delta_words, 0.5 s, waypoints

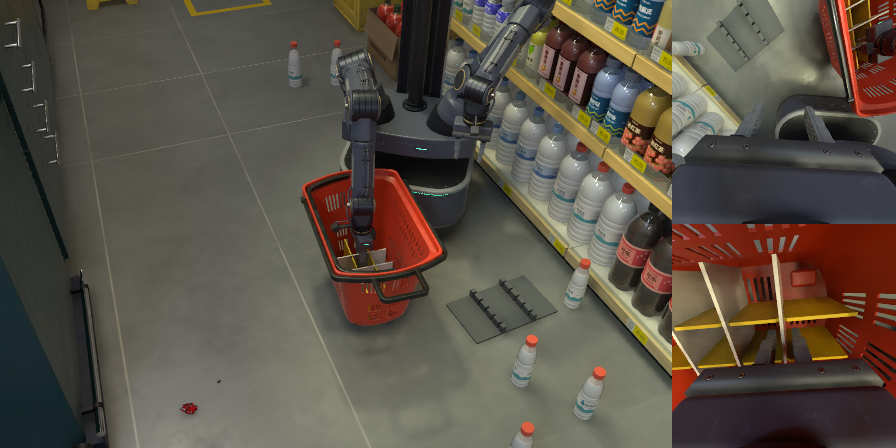R 84 1544 1600, 0 100 0, -27 0 96, 22. L 401 1162 1642, -1 100 0, -97 -1 25, 58. Base. Camera 1664, 0 66 75, 100 0 0

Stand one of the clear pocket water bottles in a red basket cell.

R up 51 tipaway 0 open 36 L right 44 down 18 near 15 B500500500
